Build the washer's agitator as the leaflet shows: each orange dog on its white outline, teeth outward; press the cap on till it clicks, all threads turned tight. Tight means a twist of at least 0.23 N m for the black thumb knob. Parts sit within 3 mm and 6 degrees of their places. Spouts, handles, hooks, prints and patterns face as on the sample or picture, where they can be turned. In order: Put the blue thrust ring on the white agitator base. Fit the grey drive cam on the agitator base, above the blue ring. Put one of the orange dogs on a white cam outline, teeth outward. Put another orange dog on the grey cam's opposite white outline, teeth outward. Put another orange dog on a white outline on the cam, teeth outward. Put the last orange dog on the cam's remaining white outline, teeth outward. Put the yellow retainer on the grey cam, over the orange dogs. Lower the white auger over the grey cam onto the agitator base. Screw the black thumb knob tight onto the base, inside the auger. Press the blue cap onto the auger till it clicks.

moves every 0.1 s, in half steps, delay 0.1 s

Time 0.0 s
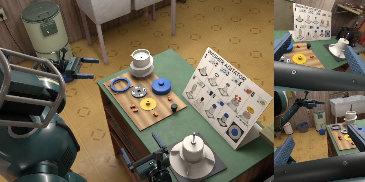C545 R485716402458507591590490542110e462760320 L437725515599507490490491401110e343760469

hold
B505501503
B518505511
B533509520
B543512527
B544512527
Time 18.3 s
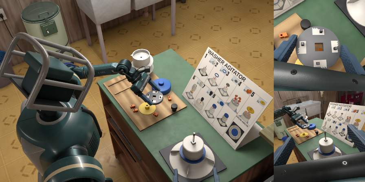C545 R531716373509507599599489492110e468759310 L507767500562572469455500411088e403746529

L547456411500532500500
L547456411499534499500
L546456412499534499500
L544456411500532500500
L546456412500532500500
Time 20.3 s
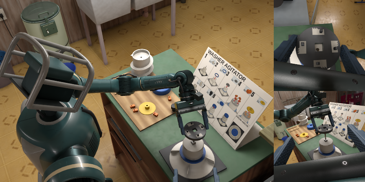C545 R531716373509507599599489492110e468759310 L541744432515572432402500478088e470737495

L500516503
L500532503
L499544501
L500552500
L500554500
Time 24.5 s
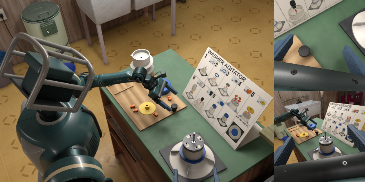C545 R531716373509507599599489492110e468759309 L525773504572567482475502403103e413754522

L481520576500464497500
L481518573498464496500
L480518568499466499500
L484516558499472499500
L489512543499480499500
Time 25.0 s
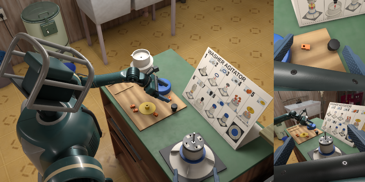C545 R531716373509507599599489492110e468759309 L520778522576565504506500400103e404756521

L492508530500486500500
L497504516500492500500
hold
L500500500
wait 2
L503506500500500500460
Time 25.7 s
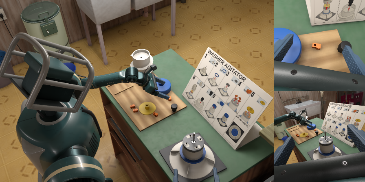C545 R531716373509507599599489492110e468759309 L519779526576564509512500401103e403757520

L504512501500500500460
L507516501500500500460
L507518501500500500460
L507520501501498501460
L507520501501498501464
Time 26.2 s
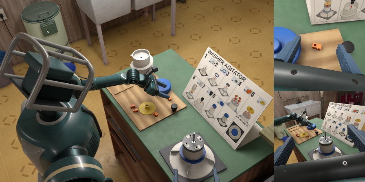C545 R531716373509507599599489492110e468759309 L521783527576565510513500401065e404758519

L508520499
L508520499
L507518501
L507518501
L507518501
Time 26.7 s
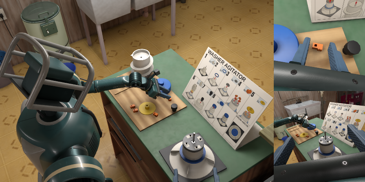C545 R531716373509507599599489492110e468759309 L523788527575565510513500401038e406760517

L507520501
L507522501
L509522502
L507520501
L506516500
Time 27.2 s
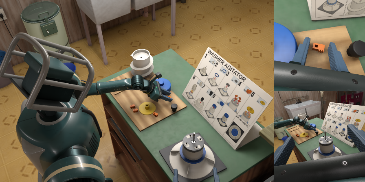C545 R531716373509507599599489492110e468759309 L525794527575565510513500401038e408762515

L504508498
hold
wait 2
L499500501501500499482
hold
L500500500500500500500
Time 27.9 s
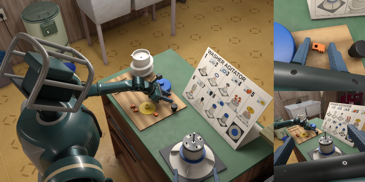C545 R531716373509507599599489492110e468759309 L525795527576564511513501401029e408762515

hold
L500496500
L500488500
L501472499
L502454494500502500500
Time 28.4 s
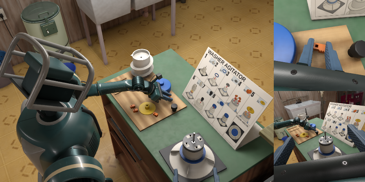C545 R531716373509507599599489492110e468759309 L525793527576565511513501401023e409761515

L506446476500510500500
L511452445500522500500
L514460424500532500500
L516462415500536500500
L514462414499536501500
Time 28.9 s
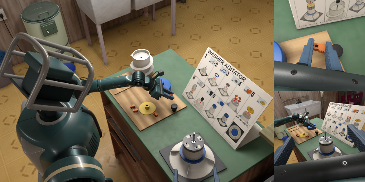C545 R531716373509507599599489492110e468759309 L528781515576565497496501400023e412758519

L513462413499536501500
L513462413500536500500
L514462411499536499500
L514462414499536499500
L513462416500534500500e552498487
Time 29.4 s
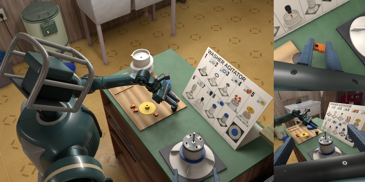C545 R531716373509507599599489492110e468759309 L532771491571565472463500407023e423755520

L512462414500534500500
L512462414500536500500
L512462414499536501500
L512462414499536501500
L510462416500536500500
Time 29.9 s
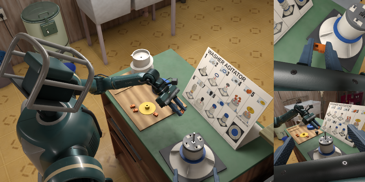C545 R531716373509507599599489492110e468759309 L535760468558565451435500424023e438753515

L510462416500536500500
L509464417500534500500
L511468419500534500500
L510488429500530500500
L507516447500522500500e527502463
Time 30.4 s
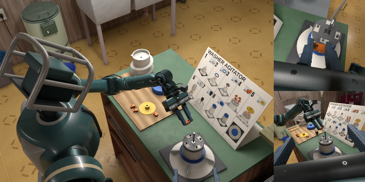C545 R531716373509507599599489492110e468759309 L538751445539565435414500449023e455748506

L502532467500514500500
L501530487
R500500500 L500518497
L500508500500500500500
hold
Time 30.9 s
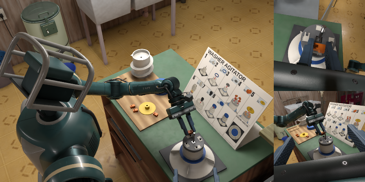C545 R531716373509507599599489492110e468759310 L538757439533565431410500457023e456750502

hold
L499506501
L499512501500498497500
L501516501
L501516501
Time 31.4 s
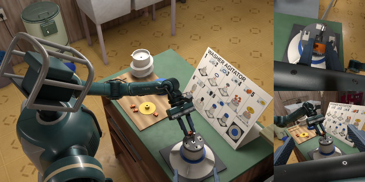C545 R531716373509507599599489492110e468759310 L538759439533565432410501457023e455751502

L500516500
L500516500
hold
hold
L500502500500500500515
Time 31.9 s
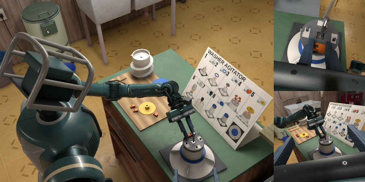C545 R531716373509507599599489492110e468759310 L538762440534564432410501456023e454752502

hold
hold
hold
L500500500
L497492503
L496480507
